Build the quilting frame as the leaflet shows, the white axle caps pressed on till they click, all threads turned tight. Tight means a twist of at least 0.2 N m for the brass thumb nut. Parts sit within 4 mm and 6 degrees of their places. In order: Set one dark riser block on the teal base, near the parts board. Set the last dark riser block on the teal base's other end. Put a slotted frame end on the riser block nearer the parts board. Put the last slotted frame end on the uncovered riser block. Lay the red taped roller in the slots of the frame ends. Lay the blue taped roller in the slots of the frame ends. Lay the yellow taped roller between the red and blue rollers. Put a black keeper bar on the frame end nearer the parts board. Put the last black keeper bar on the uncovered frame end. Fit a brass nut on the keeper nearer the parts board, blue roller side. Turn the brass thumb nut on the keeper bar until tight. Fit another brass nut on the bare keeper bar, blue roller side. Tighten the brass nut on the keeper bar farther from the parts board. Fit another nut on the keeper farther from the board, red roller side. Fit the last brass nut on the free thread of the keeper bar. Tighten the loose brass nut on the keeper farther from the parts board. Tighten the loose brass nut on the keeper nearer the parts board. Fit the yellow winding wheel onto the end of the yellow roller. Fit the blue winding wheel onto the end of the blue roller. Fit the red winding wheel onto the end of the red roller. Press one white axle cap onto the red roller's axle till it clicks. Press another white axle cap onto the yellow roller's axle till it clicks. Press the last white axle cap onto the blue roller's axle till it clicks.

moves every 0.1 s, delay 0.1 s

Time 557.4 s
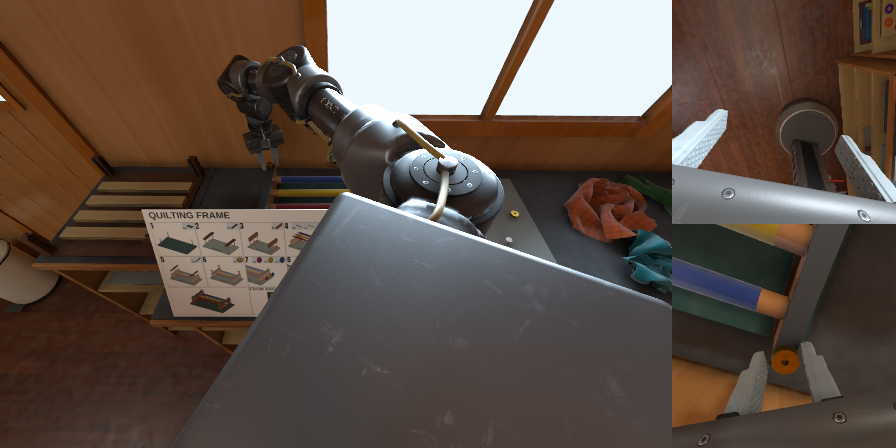C553 R444646422500600500421500439035e481558376 L353574209500600500544500590110e390496160 E436553

R501499499500444500500e502495502
R500499500500443500500
R500500500500444500500e500499500
R499500500500443500500e499501500
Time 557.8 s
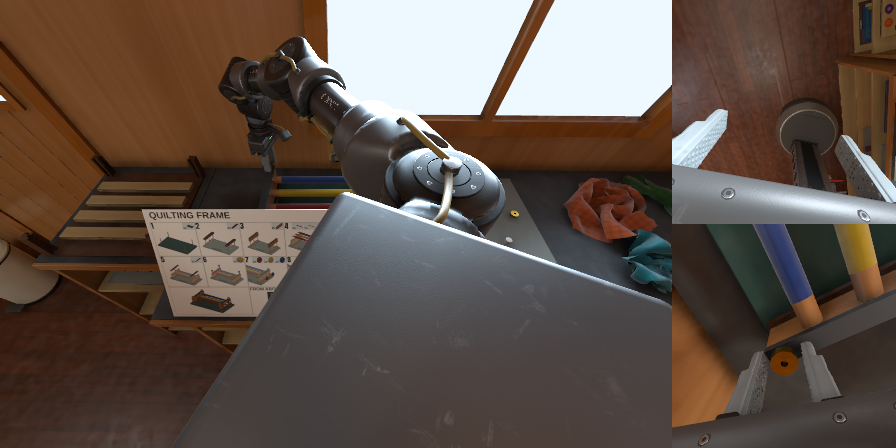C553 R444646422500600500496500400035e482555377 L353574209500600500544500590110e390496160 E436553

R500500500500443500500
R501499500500443500500e499501501
R501500499500442500500
R500500500500443500500e499502499
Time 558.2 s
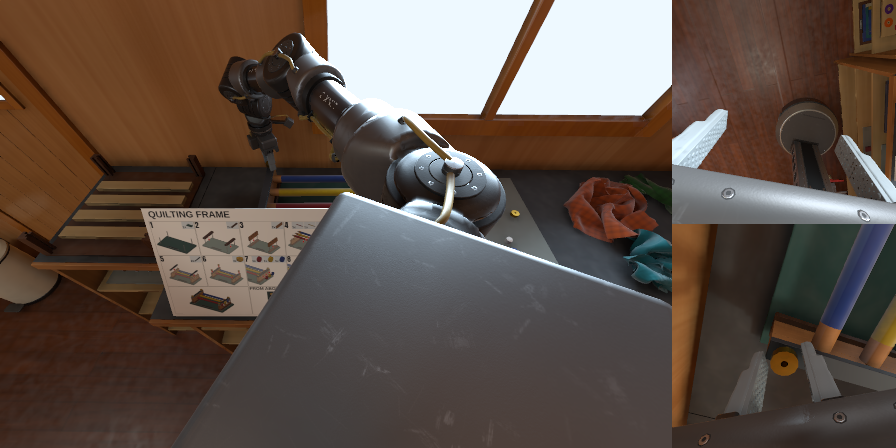C553 R444645422500600500561500421035e482554377 L353573209500600500544500590110e391495160 E436553

R500500500500443500500e498501500
R500500500500443500500e499502499
R500500500500442500500e500500499
R500500500500443500500e500500499
